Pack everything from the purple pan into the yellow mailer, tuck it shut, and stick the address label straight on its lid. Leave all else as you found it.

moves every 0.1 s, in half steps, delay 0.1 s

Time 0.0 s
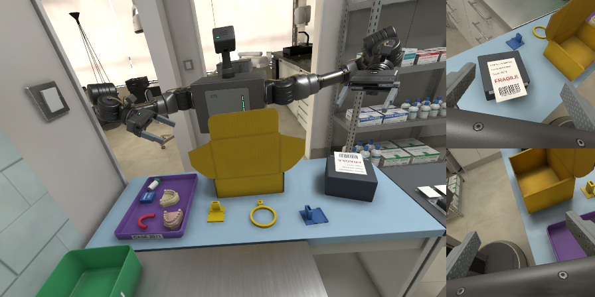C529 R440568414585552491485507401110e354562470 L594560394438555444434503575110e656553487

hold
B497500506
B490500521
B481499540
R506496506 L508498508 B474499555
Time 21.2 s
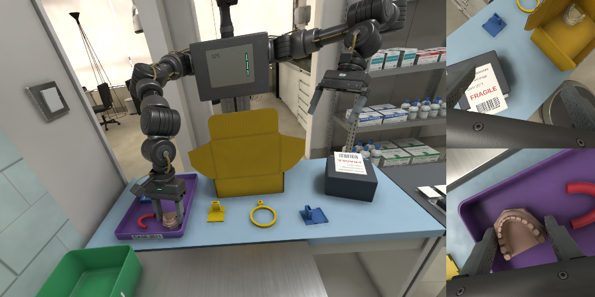C529 R443613353493597478404500527060e431524423 L568562386455584470445500584110e640506453

R500500500500500500496
R500498500
R500486500
R500472502
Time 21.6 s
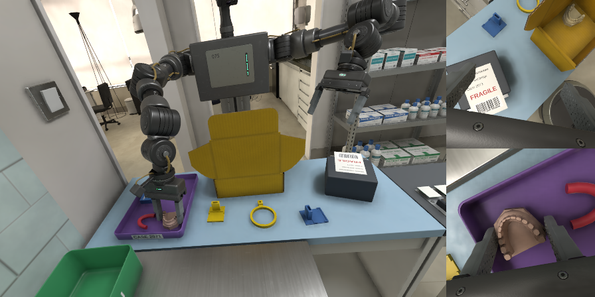C529 R443612352493597478404499527060e431524423 L568562386455584470445500584110e640506453

R501456504
R502448509
R504448511
R503456513
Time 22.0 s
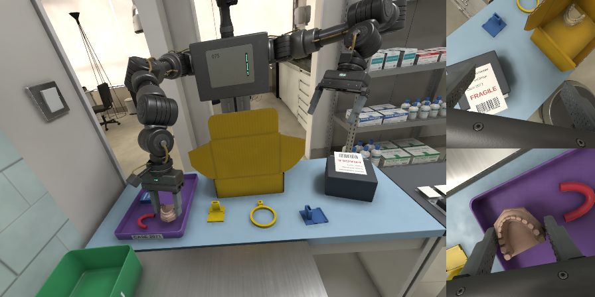C529 R444603354493597478404500527060e428516424 L568562386455584470445500584110e640506453

R502474511
hold
hold
hold
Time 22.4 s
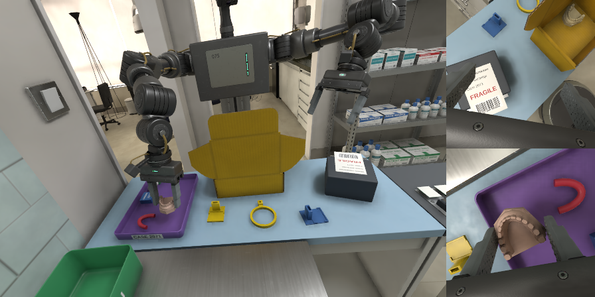C529 R444600355493597478404500527060e426514424 L568562386455584470445500584110e640506453

R501490523500498500500
R501478548500496500500
R500464576e422450525
R502460595500494498500e421450529
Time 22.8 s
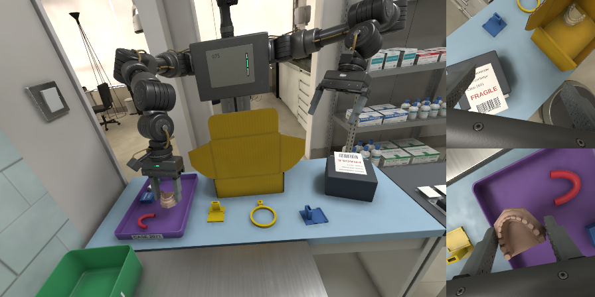C529 R444596363493597478403499526060e417509427 L568562386454584470445500584110e640506453

R514456604500492498500e431448531
R531458604502490499500
R556466593502490500500
R580476577502490500500
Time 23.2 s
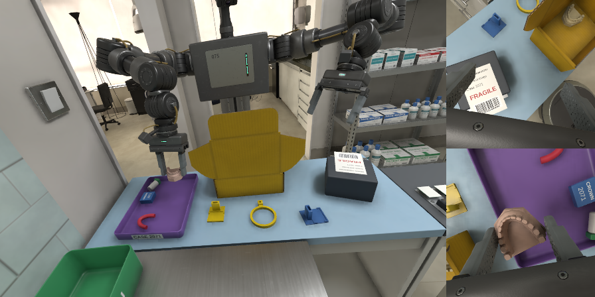C529 R450588383496597477402500520060e407500432 L568562386455584470445500584110e640506453

R600490555502490500500
R612498537502490500500
R618504524502490500500
R619506518500490498500
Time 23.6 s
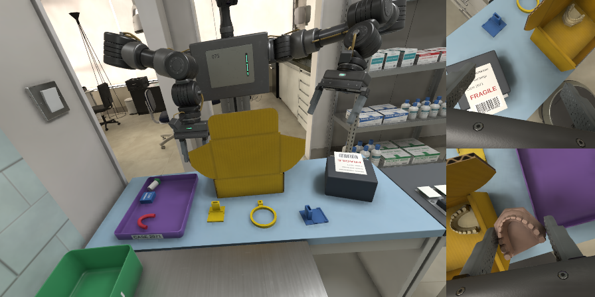C529 R471587391497597478401500513060e421499428 L568562386455584470445500584110e640506453

R616508515500490498500
R616510515500490498500e603504490
R616512515500490500500
R610520514498490500500
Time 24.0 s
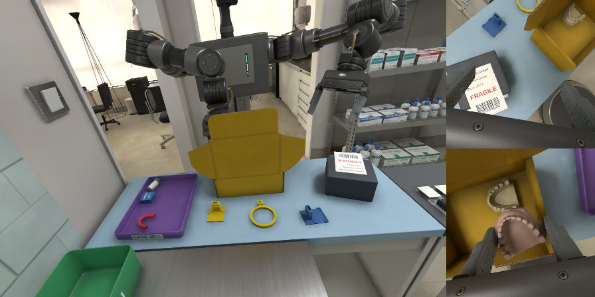C529 R494589394499598478400500506060e441500426 L568562386455584470445500584110e640506453

R580544511498492500500
R548566505
R516582502
R502580500
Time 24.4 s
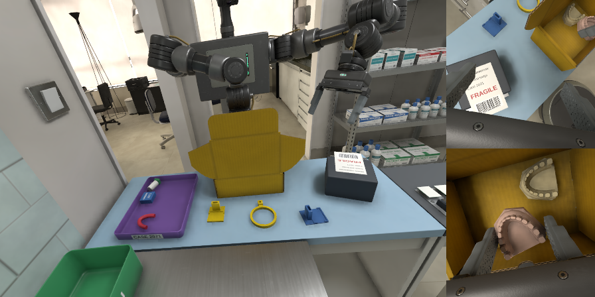C529 R506601395499597477400500503060e452509425 L568562386455584470445500584110e640506453

R498568501
R500548502
R502530500
R500520500
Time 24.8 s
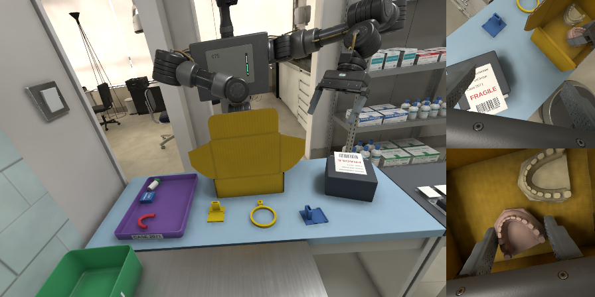C529 R505612395500597477400500503060e453517424 L568562386455584470445500584110e640506453

hold
R498504501500500500510
hold
hold
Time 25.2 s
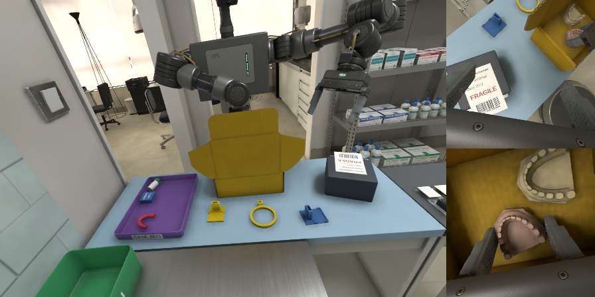C529 R505613396499597477400500503070e453518424 L568562386455584470445500584110e640506453

hold
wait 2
R500476500
R500448500
R500416500
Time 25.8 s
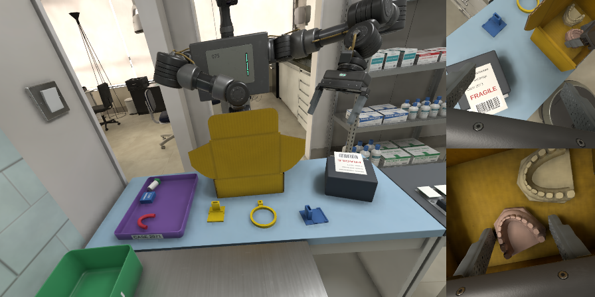C529 R505610395500597477400500503070e453515424 L568562386455584470445500584110e640506453

R493404503e484426508
R466410506498502501500
R434430509496506501500e440428510
R407462513494510501500e423442511
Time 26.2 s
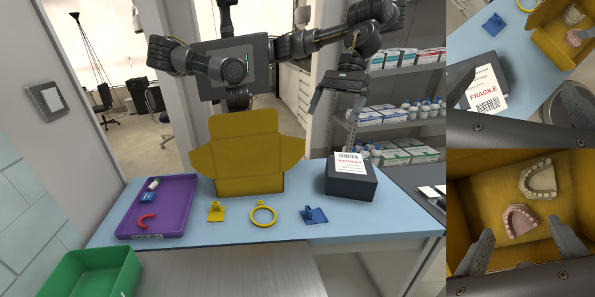C529 R502593396499597476400500504070e446501426 L568562386454584470445500584110e640506453

R389484517491512502466
R382500519491512502500
R383502517491512502500
R383506515491512502500
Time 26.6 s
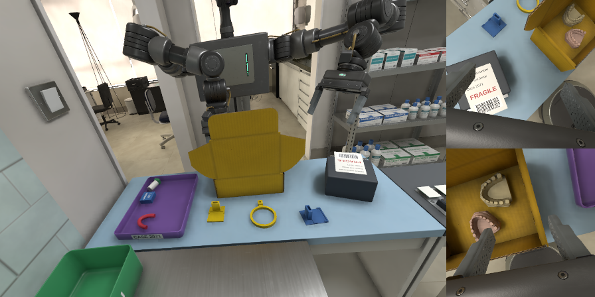C529 R480590399496595470401500512060e427496428 L568562386455584470445500584110e640506453

R385508516491512504500e413496518
R386510514489514504500e417498521
R386510514489514504500e416504525
R382514513487516503500e413512529
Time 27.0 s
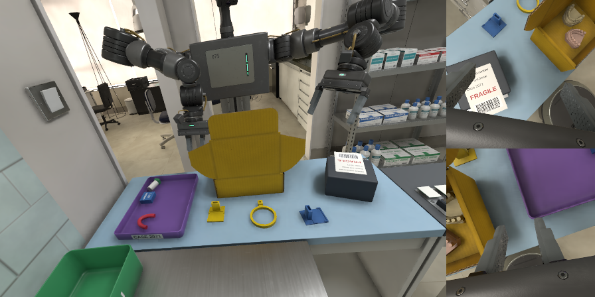C529 R457591402492593464402499520036e409496432 L568562386455584470445500584110e640506453

R384518512487516503500e416516532
R384518512487516503500
R390518511487514503500
R407516511489512504500
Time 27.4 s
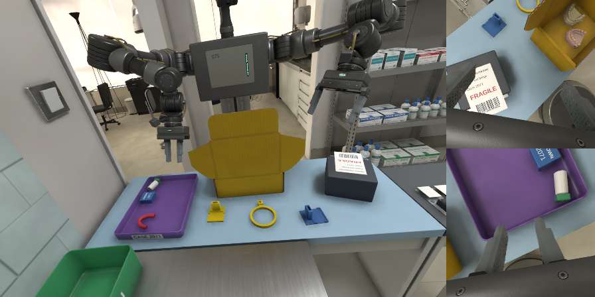C529 R434595405486589457405500531036e392500439 L568562386455584470445500584110e640506453

R430512508491510502500
R460506505
R485502501
hold
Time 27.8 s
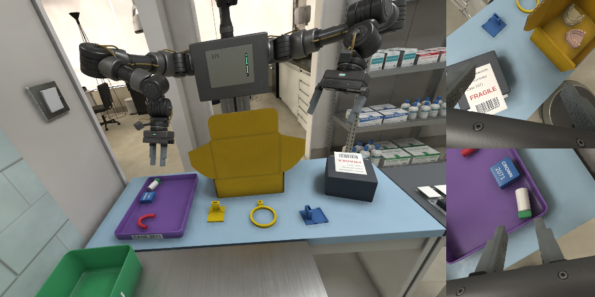C529 R422597406483587453407501536036e384502444 L568562386455584470445500584110e640506453

hold
hold
R494512484500502502500
R487526466500504502500
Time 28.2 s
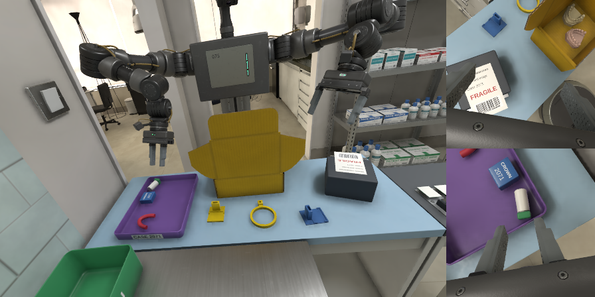C529 R422597406482587454407500536036e384503444 L568562386455584470445500584110e640506453

R483540451500506500500
R482546446500506500500
R485548459e493554496
R491544479500502500497
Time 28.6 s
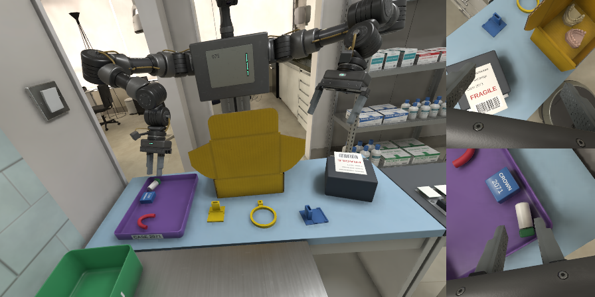C529 R419605396480587455408499539036e384511442 L568562386455584470445500584110e640506453

R496538493
R499528498498500500500
R500516500498500500497
hold
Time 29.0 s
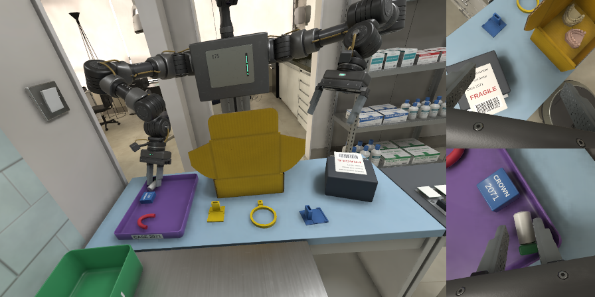C529 R418612394480587454408500540030e384517442 L568562386455584470445500584110e640506453

R500500500500500500497
R500500502
R500500502500500500497
hold
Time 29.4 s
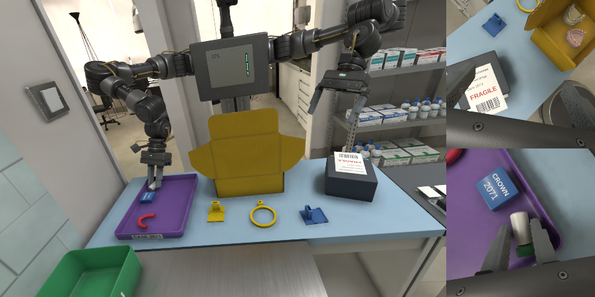C529 R418612395480587454408500540024e383517442 L568562386455584470445500584110e640506453

R500500500500500500497
hold
R500500500500500500497
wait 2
R500498500
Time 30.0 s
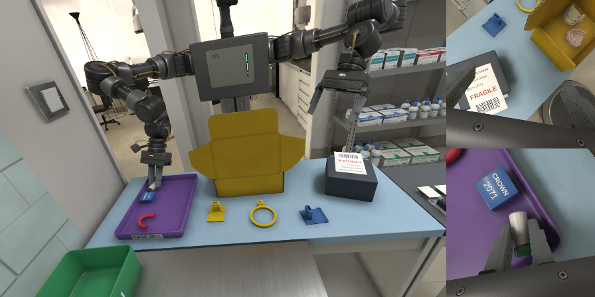C529 R418612395480587454408500540021e383517442 L568562386455584470445500584110e640506453

R500486500
R502472500
R501456502
R503448507
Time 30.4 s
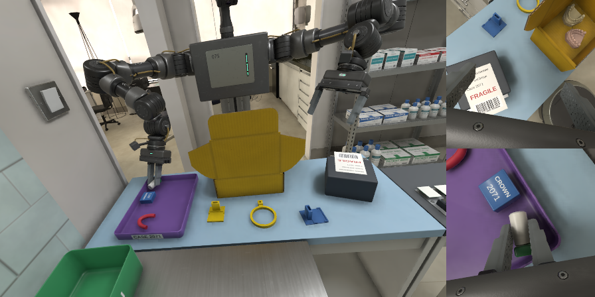C529 R418607395480587454408500540021e383514442 L568562386455584470445500584110e640506453

R504450511
R505458512
R504476509
hold
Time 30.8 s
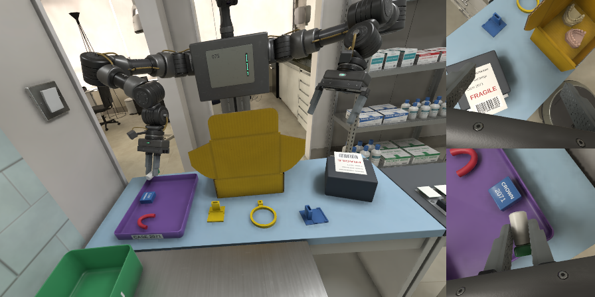C529 R419599397480587454408500540021e383508443 L568562386455584470445500584110e640506453

hold
hold
R515496497500492500500
R533492498500482500500
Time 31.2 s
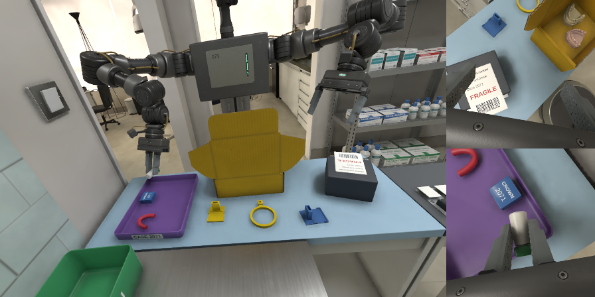C529 R420599397480587454408500539021e383508443 L568562386455584470445500584110e640506453

R552486496500470500500e512486495
R563484496500464500500
R569482496500460500500
R573484497500460498500
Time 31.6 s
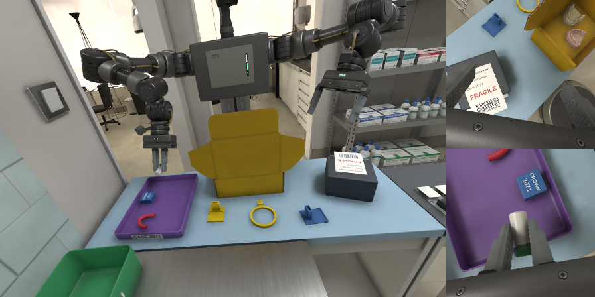C529 R431596396491587451401499517021e385506442 L568562386455584470445500584110e640506453

R571484496500460498500
R573484497500460500500
R573482497500460500500
R575484497500458500500
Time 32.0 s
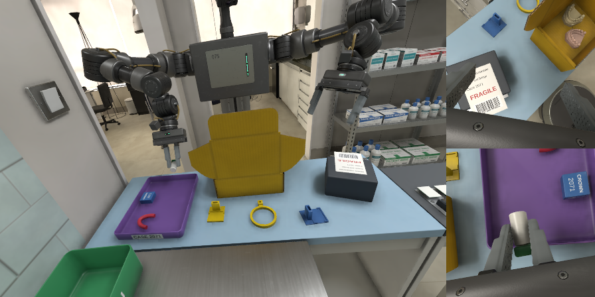C529 R446593395505587450401499489021e388506440 L568562386455584470445500584110e640506453

R573486497500458498500e514498491
R573486497500460498500e517496490
R573488497500460500500e522496487
R575490497500460500500e524502485
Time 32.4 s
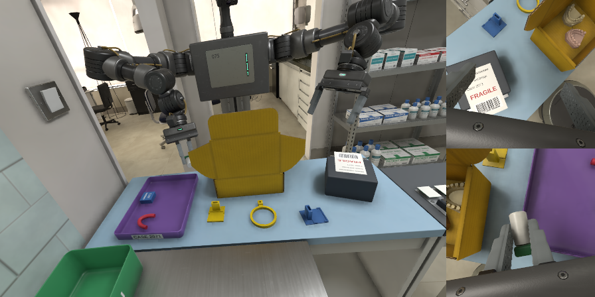C529 R460590394519587454408500462021e392505438 L568562386455584470445500584110e640506453

R575492497500458500500e524504485
R577492496500460498500e528502484
R575496497500460498500
R575498497500460500500
